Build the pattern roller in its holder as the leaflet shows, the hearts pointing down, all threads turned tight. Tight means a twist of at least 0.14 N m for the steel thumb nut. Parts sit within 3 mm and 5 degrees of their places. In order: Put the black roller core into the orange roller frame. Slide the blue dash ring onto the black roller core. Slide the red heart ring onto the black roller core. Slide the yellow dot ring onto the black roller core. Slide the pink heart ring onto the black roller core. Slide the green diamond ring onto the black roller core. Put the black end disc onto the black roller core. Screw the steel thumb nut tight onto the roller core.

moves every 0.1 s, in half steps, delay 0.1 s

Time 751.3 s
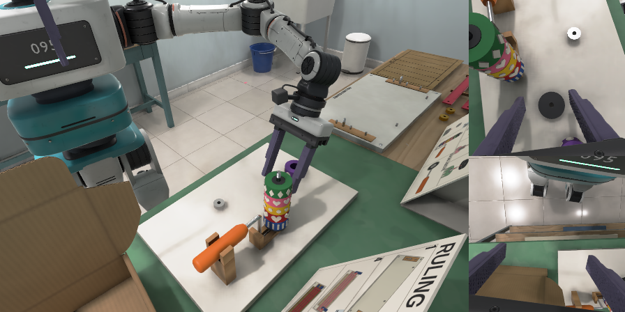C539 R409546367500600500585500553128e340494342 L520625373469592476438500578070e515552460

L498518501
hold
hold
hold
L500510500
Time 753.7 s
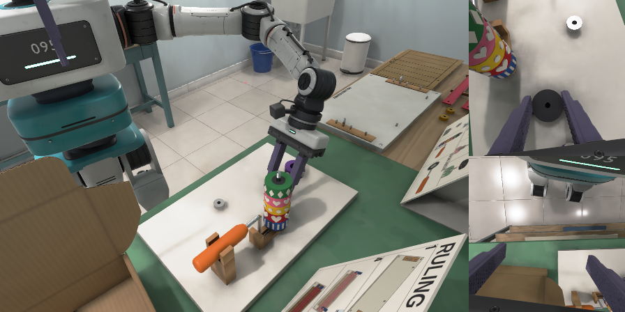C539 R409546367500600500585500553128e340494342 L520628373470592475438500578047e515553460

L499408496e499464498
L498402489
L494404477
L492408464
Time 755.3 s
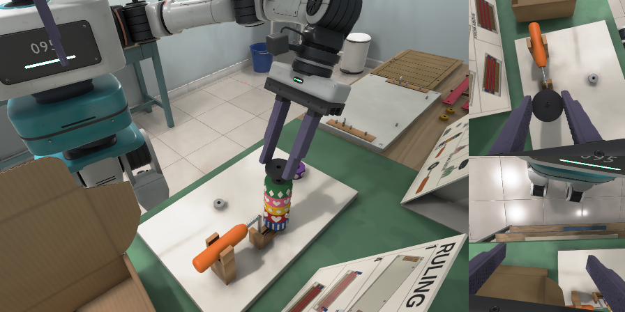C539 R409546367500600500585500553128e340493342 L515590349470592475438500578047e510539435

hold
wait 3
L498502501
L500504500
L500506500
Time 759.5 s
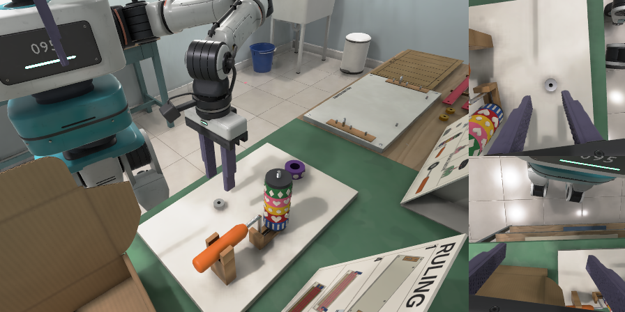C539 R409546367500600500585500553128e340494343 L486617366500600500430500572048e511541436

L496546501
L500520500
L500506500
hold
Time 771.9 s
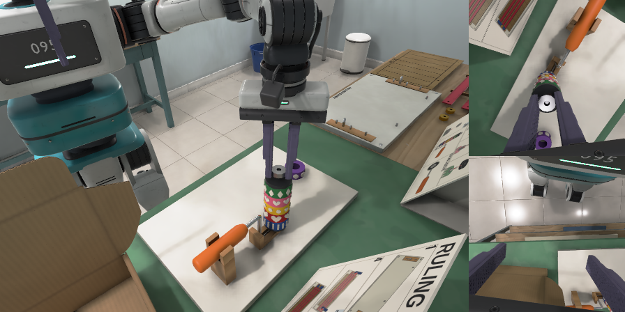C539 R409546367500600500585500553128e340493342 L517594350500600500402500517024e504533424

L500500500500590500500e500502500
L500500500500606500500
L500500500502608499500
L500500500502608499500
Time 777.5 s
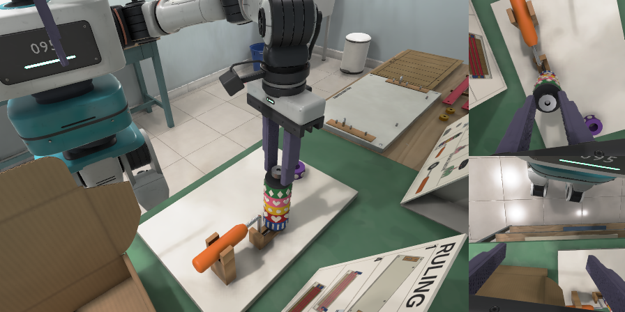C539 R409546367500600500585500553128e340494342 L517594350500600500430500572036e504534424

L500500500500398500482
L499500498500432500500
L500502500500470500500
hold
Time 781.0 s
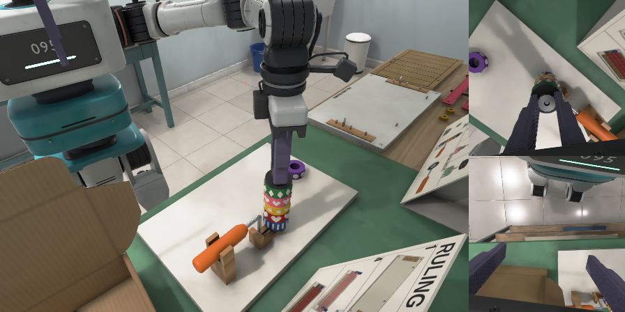C539 R409546367500600500585500553128e340494342 L517595350500600499481499402024e505538423

L498500501502608499512
L498500501502608499500
L500500500500602500500e500498500
L500500500500568500500
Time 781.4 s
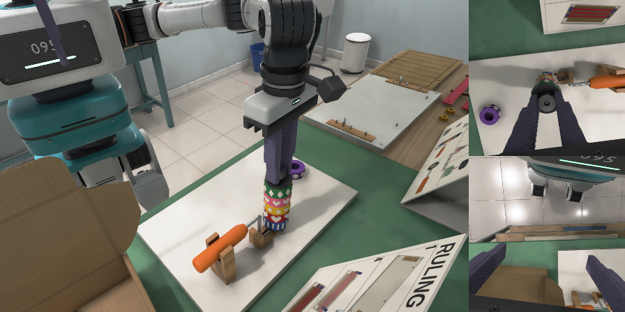C539 R409546367500600500585500553128e340494342 L517595350500600500416500446036e505539423

L500500500500522500500
L500500500500462500500
L500500500500414500500
L500500500500396500500
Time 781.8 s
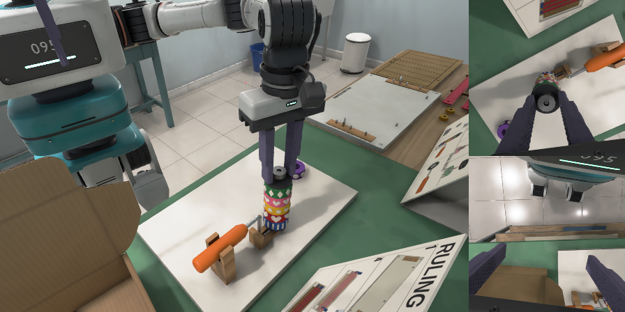C539 R409546367500600500585500553128e340494342 L517595350500600500417500445036e505539423

L500500500500392500500e499496498
L500500500500392500500
L500500500500392500500e498492501
L501500502500392500500
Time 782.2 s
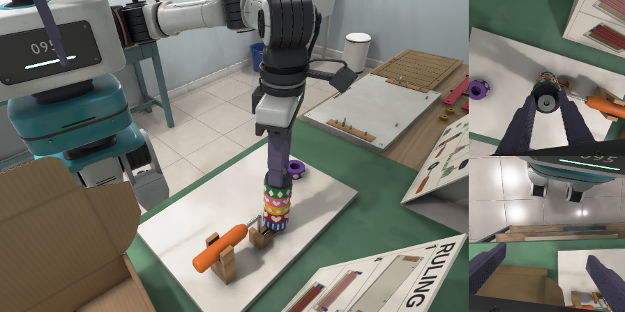C539 R409546367500600500585500553128e340494342 L517595350500600500482500402036e505538423

L502498499498392501500
L500500500498392501500
L500502500500392500500e499494498
L500500500500392500500
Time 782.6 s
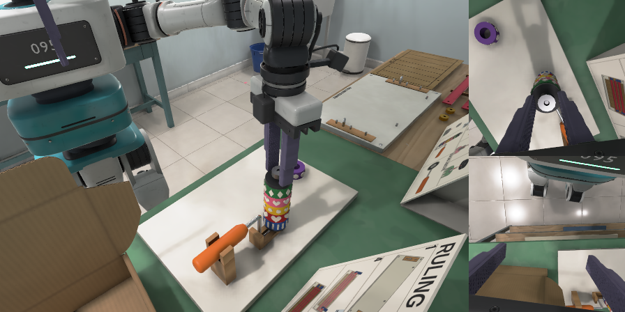C539 R409546367500600500585500553128e340494342 L517595350500600499560499420036e505537424

L500498500500392500500
L500500500500390500500e498496501
L500500500500390500500
L500500500498392501500
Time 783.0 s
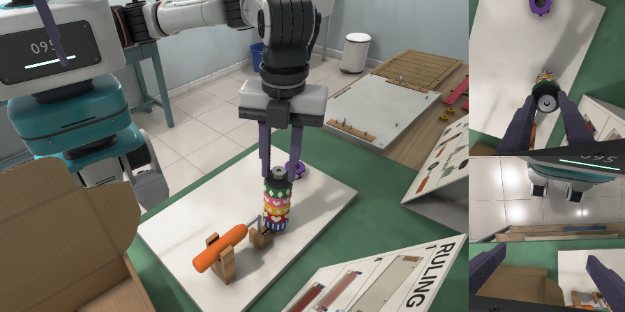C539 R409546367500600500585500553128e340494342 L517595350501600500599499489036e505536424

L500502500498392501500e500494500
L500500500501392502500
L500498500500392500500
L498500501498392501500
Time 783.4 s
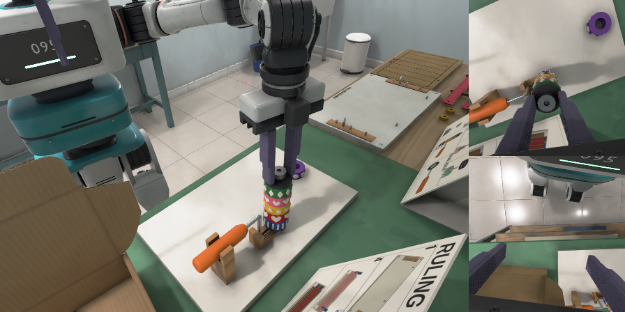C539 R409546367500600500585500553128e340494342 L517594350500600500576500565036e505536423

L500500500498392501500e499494503
L500500500500392500500
L500500500500392500500
L500500500498392501500e501494504
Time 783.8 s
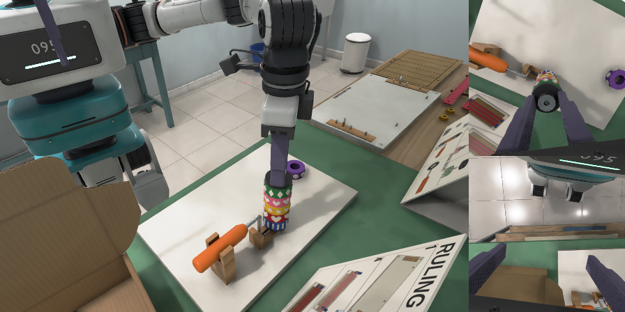C539 R409546367500600500585500553128e340494343 L517595350501600500504500600036e504535424

L500500500498392501500
L500500500500392500500
L500500500500392500500e498494501
L500500500500392500500
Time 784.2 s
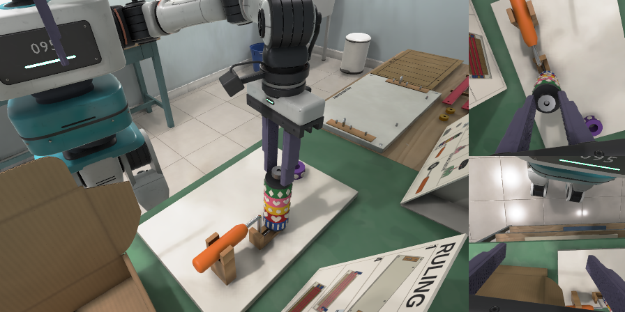C539 R409546367500600500585500553128e340493342 L517595350500600500430500571036e504534424

L500500500498398501482
L500500500498434501500
L500500500500472500500
L500500500500492500500
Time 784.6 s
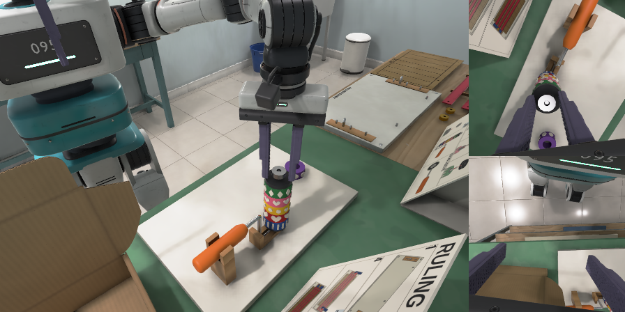C539 R409546367500600500585500553128e340493342 L517595350500600500402500519036e504534424

hold
hold
hold
hold
L500500500500546500490e498494501
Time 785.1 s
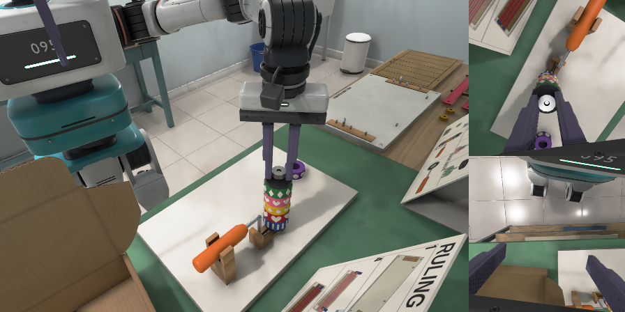C539 R409546367500600500585500553128e340493342 L517595350500600500402500517025e504534424

L500500500500590500500
L500500500502606499500
L500500500502608499500
L500500500500608500500e501502502
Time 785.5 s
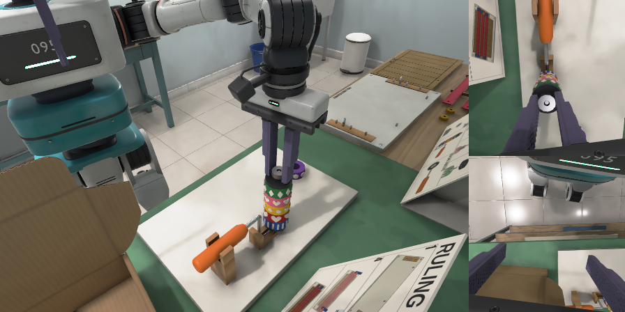C539 R409546367500600500585500553128e340494342 L517595350501600500439500579025e504534424

L500500500500608500500
L500500500500608500500
L500500500502608499500
L498500501502608499500e499500498
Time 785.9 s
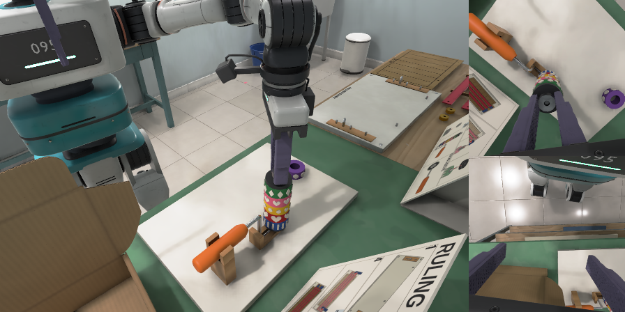C539 R409546367500600500585500553128e340493342 L517595350500600499516501599025e505536424

L498500501502610499500
L500500500502610499500
L502500499500608500500
L500500500500608500500e501498497
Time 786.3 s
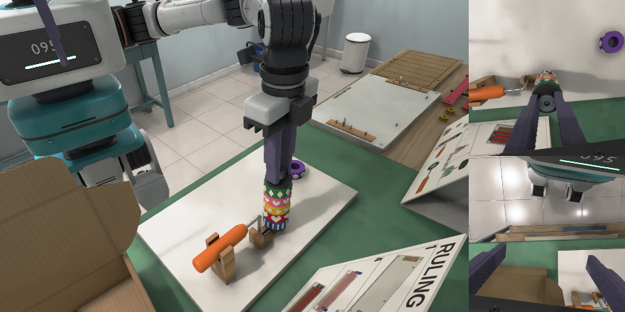C539 R409546367500600500585500553128e340494343 L517595350500600499583500556025e505537424

L500500500502608499500
L500500500502608499500
L500500500500608500500
L500500500500608500500e500500500
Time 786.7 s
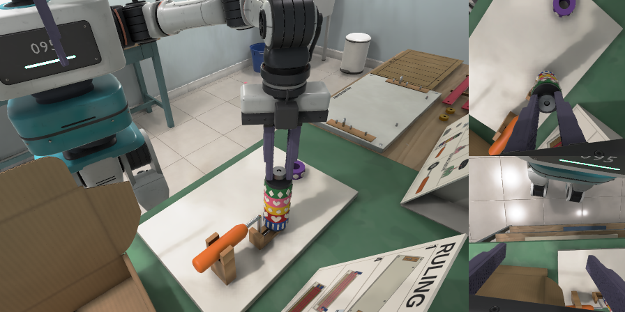C539 R409546367500600500585500553128e340494342 L517595350500600500597500478024e505537423

L500500500500608500500
L498500501502608499500
L498500501501610497500
L500500500500610500500e499498503
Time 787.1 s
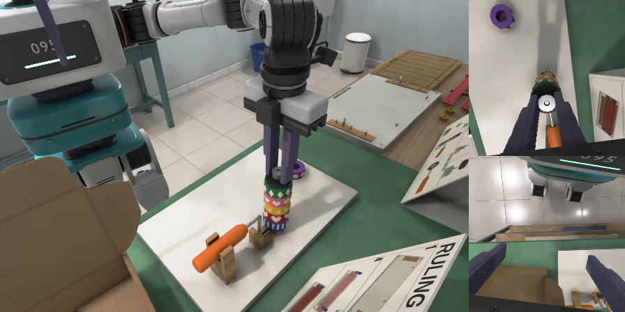C539 R409546367500600500585500553128e340493342 L517595350501600500550499413024e505538424

L500500500500608500500
L500500500502608499500
L500500500502608499500
L500500500500608500500e500500500
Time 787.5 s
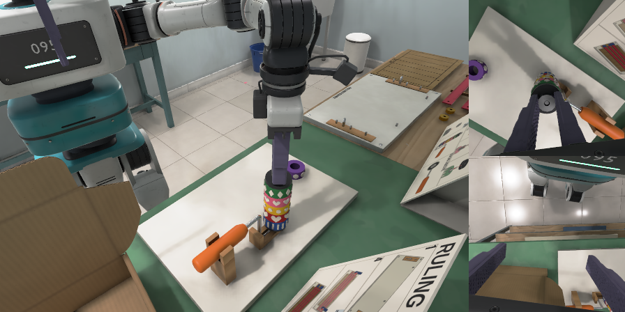C539 R409546367500600500585500553128e340494342 L517595350500600500471500404024e505539423

L498500501500608500512
L498500501502608499500
L500500500502602499500
L500500500502568499500
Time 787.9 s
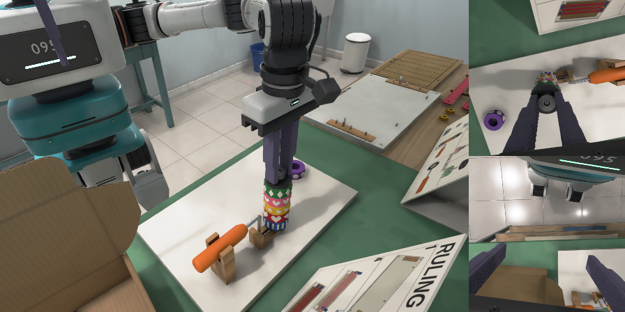C539 R409546367500600500585500553128e340494342 L517595350500600500411500454036e505539423

L500500500500522500500
L500502500500464500500e499494503
L500500500500416500500
L500498500500396500500
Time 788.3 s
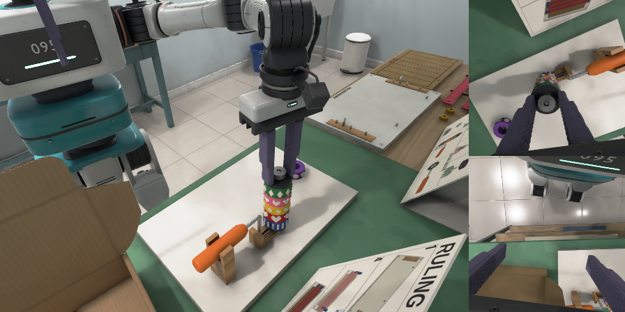C539 R409546367500600500585500553128e340493342 L517595350501600500422500438036e505539423

L500500500500394500500e499498498
L500502500500394500500
L500500500498394501500e501494504
L501500502498394501500
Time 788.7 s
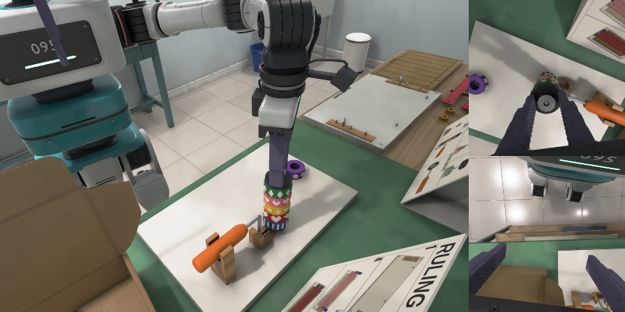C539 R409546367500600500585500553128e340494342 L517595350500600500490500400036e505538424

L503498501500394500500
L500500500500394500500e499496498
L499502498500394500500
L500500500500394500500
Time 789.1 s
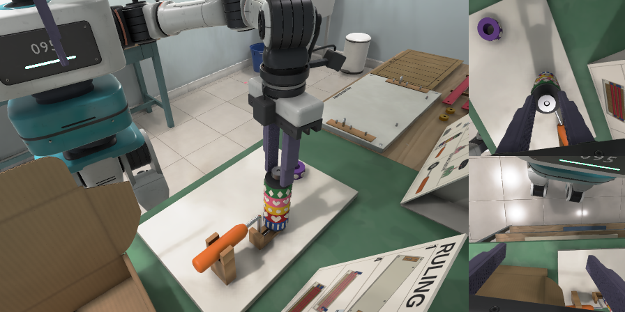C539 R409546367500600500585500553128e340494342 L517595350501600500565499424036e505538424

L500500500500394500500e498494501
L500500500498396501500
L500498500498396501500
L500500500501394502500e497498499
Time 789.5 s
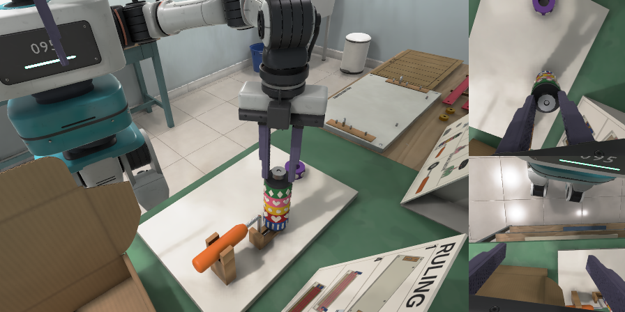C539 R409546367500600500585500553128e340494342 L517595350501600499600499493036e505537424

L500500500501394502500
L500500500500394500500e498492501
L498502501500394500500
L500500500498394501500
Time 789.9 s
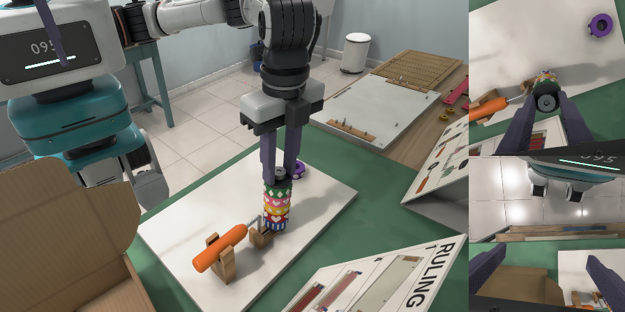C539 R409546367500600500585500553128e340494342 L517595350500600500574500567036e505536424

L500500500498394501500
L500500500500394500500e498492501
L500500500500394500500
L500498500500394500500
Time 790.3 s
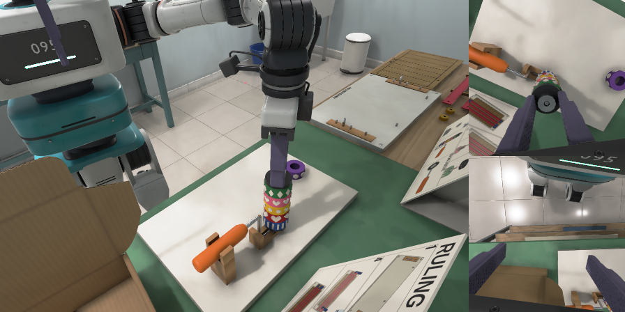C539 R409546367500600500585500553128e340493342 L517595350501600500504500600036e505535424

L500500500498394501500e499494503
L500500500498394501500
L500500500500402500478
L500500500500436500500
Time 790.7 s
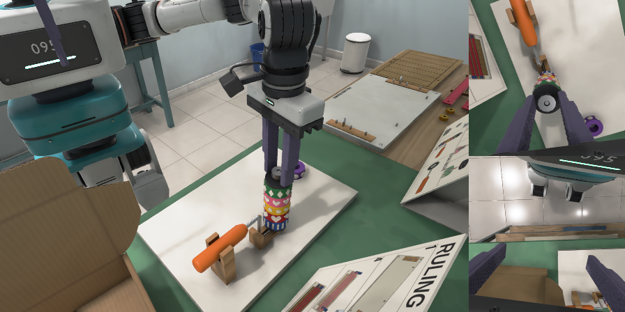C539 R409546367500600500585500553128e340494342 L517595350500600500432500574036e504534424

L500500500500472500500
L500500500500492500500
L500500500500498500500
hold
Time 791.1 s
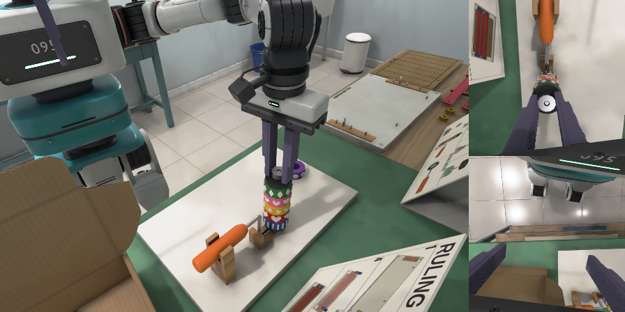C539 R409546367500600500585500553128e340494342 L517595350500600500423500564025e504534424

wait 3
L500500500500544500500
L500500500500588500500e500500500
L500500500500604500500
L500500500500604500500
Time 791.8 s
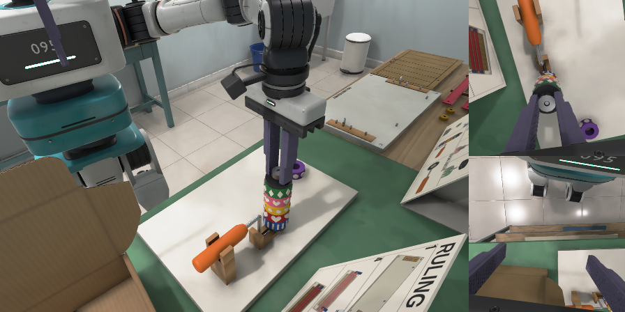C539 R409546367500600500585500553128e340494343 L517595350500600500456501590024e504535424

L500500500502606499500e500504500
L500500500502606499500
L500500500502606499500
L500500500502600499500e499500498
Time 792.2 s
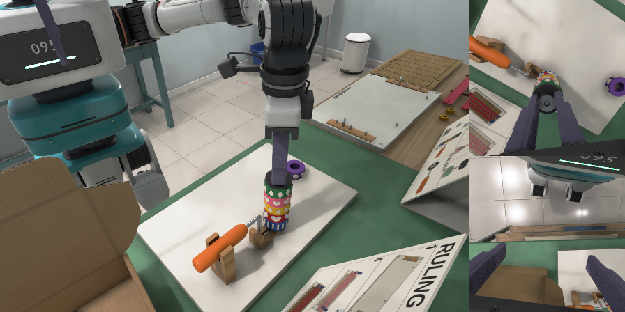C539 R409546367500600500585500553128e340494342 L517595350500600499534501594024e505536424

L500500500502576499500
L498500501502550499500
L498500501502536499500
L500500500502534499500
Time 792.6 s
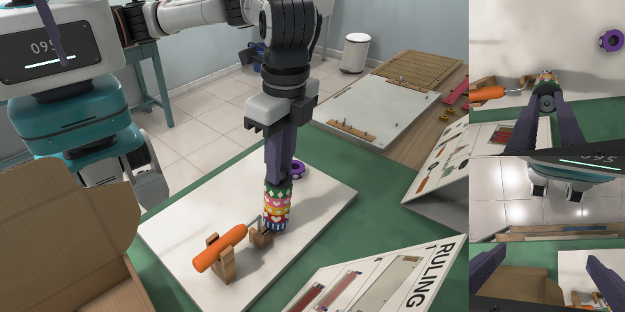C539 R409546367500600500585500553128e340493342 L517595350500600499576500565024e505536424

L500500500502534499500
L500500500502540499500
L500500500502564499500e498500501
L500500500502590499500
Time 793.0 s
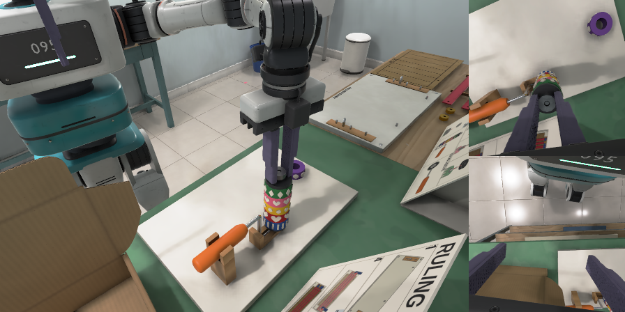C539 R409546367500600500585500553128e340494342 L517595350500600500592500539024e505537424

L500500500502602499500
L500500500500606500500e500500500
L500500500500606500500
L500500500501606497500
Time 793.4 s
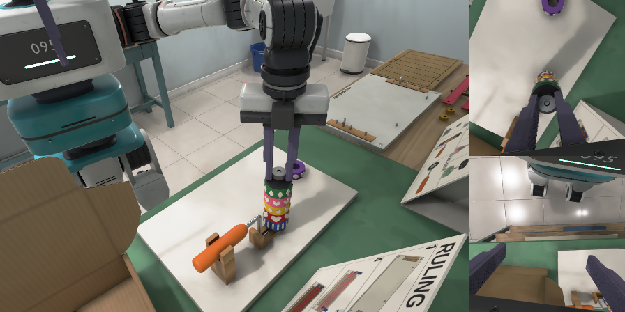C539 R409546367500600500585500553128e340493342 L517595350500600500593500464024e505537423

L500500500499606498500e502500499
L500500500500600500500
L500500500500574500500
L498500501500550500500
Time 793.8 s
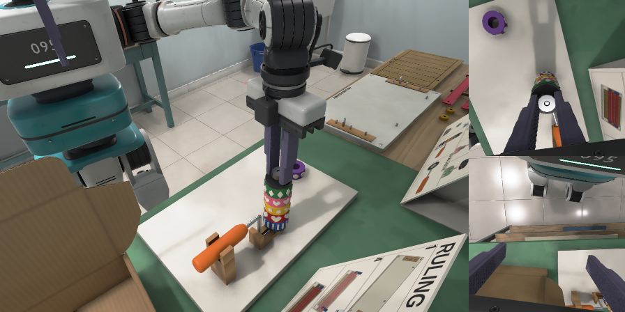C539 R409546367500600500585500553128e340494342 L517595350500600499544500410024e505538424

L498500501502538499500
L500500500502536499500
L500500500502534499500
L500500500500492500500
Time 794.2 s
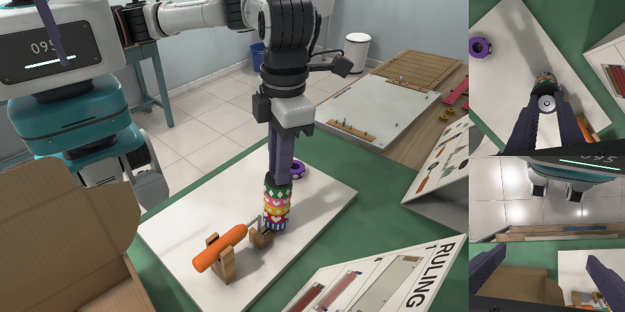C539 R409546367500600500585500553128e340493342 L517595350500600500516500401024e505539423

hold
hold
hold
hold
L500500500500508500500
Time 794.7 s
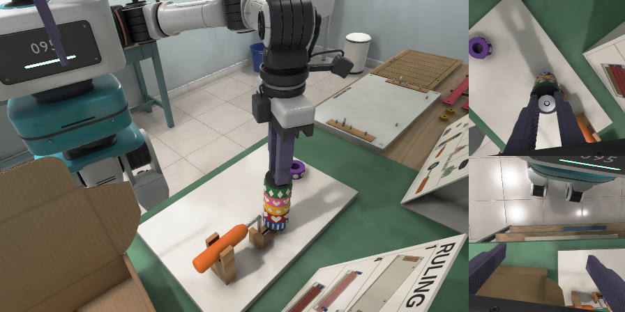C539 R409546367500600500585500553128e340493342 L517595350500600500522500402024e505539424

L500500500500518500500
L500500500500522500500
L500500500500520500500
hold
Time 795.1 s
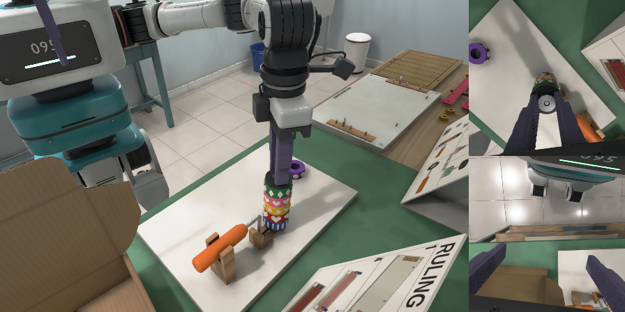C539 R409546367500600500585500553128e340493342 L517595350500600500511500401024e505539423

hold
hold
L500500500500538500500
L500500500500572500500e500498500
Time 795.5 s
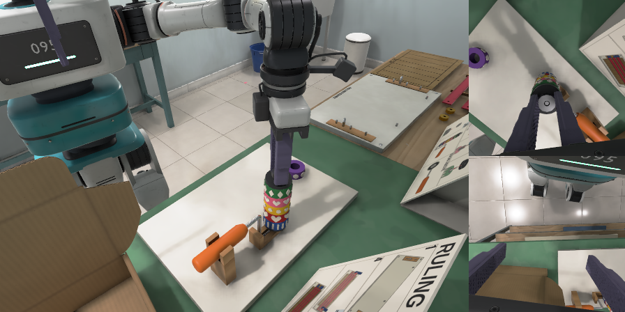C539 R409546367500600500585500553128e340493342 L517595350500600500505500400024e505539423

L500500500500584500500
L498500501500584500500
L498500501500584500500
L501500502501580497500e501498502
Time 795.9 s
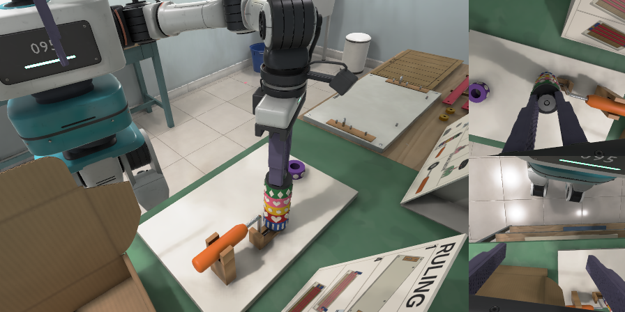C539 R409546367500600500585500553128e340493342 L517595350500600500446500416026e505540423

L500500500501560497500
L500500500500540500500
L500500500500496500500
hold
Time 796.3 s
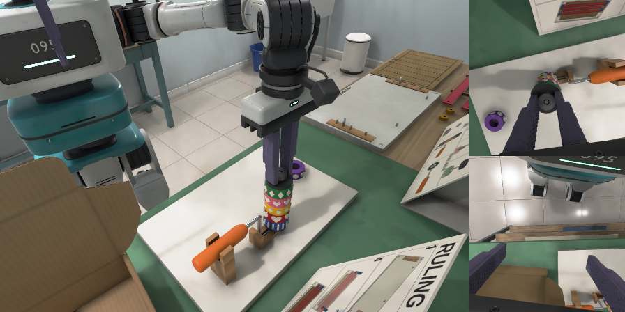C539 R409546367500600500585500553128e340493342 L517595350501600499419500441025e505539424

hold
hold
hold
L500500500500510500500
L500500500500518500500
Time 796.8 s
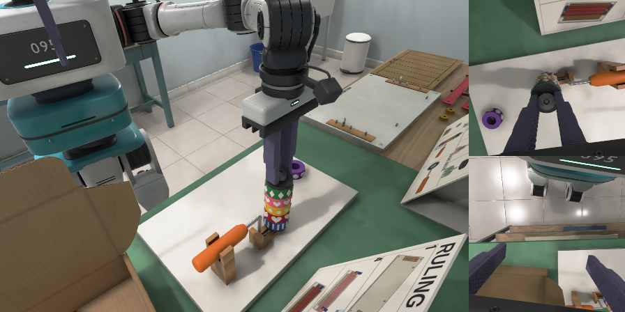C539 R409546367500600500585500553128e340493342 L517595350501600499424500435025e505540424

L500500500500522500500
L500500500500520500500
L500500500500514500500
hold
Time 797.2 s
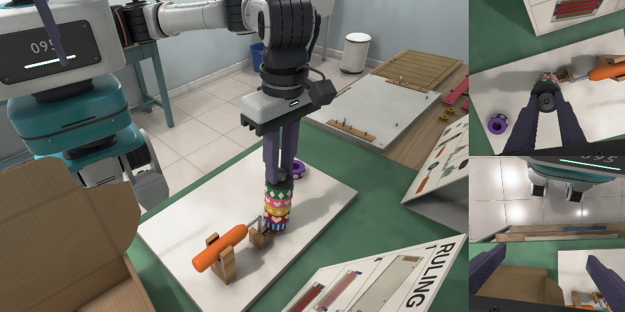C539 R409546367500600500585500553128e340493342 L517595350501600499416500446026e506540424

hold
L498500501502502499519
hold
hold
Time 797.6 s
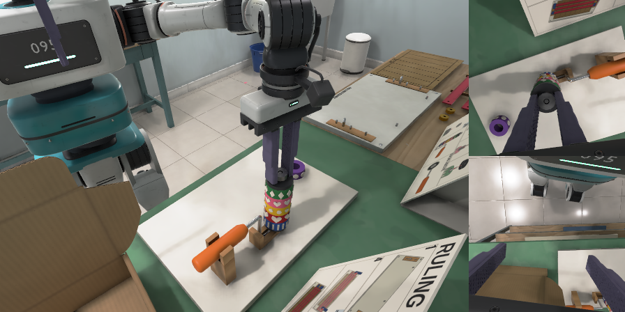C539 R409546367500600500585500553128e340493342 L517595350501600499415501447026e505540424

hold
hold
L502500499500500500500
L502496499
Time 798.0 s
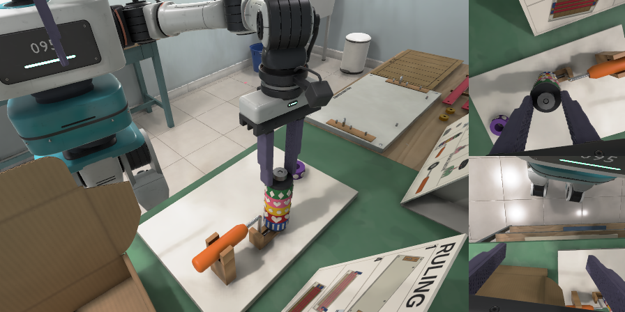C539 R409546367500600500585500553128e340493342 L517595350501600500415501448045e505540423

L500480500
L499458503500500500540
L498436518500500500540
L497422538500500500540e506462530
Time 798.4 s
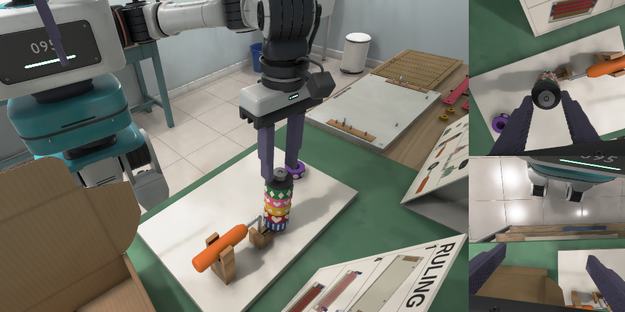C539 R409546367500600500585500553128e340493342 L517589350501600500415501448045e505536424

L496428561500500500540e516468555
L497442573500500500540e520478564
L499462562501500502520
L497478541501500502500
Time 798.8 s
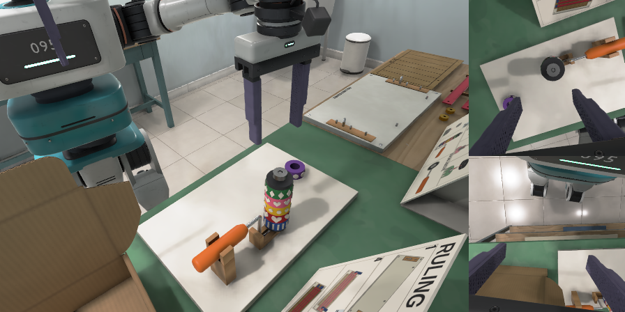C539 R409546367500600500585500553128e340493342 L516574363502600499415501447090e509531436

L496490519
hold
hold
hold
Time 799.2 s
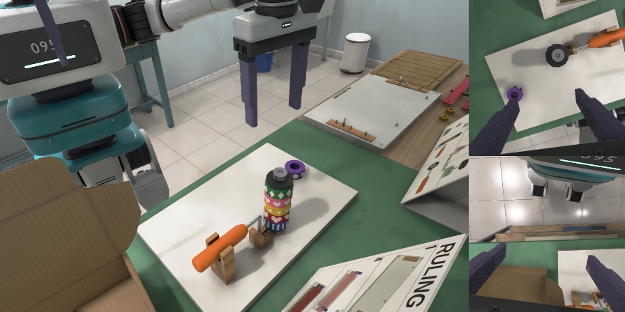C539 R409546367500600500585500553128e340493342 L516572367501600499415500447090e509531438

hold
hold
hold
hold
